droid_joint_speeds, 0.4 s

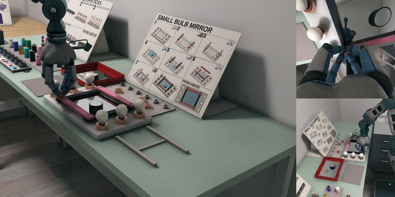R joints -54 85 13 133 0 33 119, 402 -11 66, 1 0 -100, -87 -50 -1, 15, tips 0 -17 157, 17 0 157, 0 17 157, -17 0 158. Torso joints 587. Camera -69 -1047 501, 58 72 -38, 79 -62 4

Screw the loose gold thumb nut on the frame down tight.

[0.01, -0.02, 0.01, 0.00, 0.00, 0.00, 1.67, 0.91, 0.000, 0.000, 0.000, 0.000, 0.000, 0.000, 0.000, 0.000, 0.000, 0.000, 0.000, 0.000, 0.000]
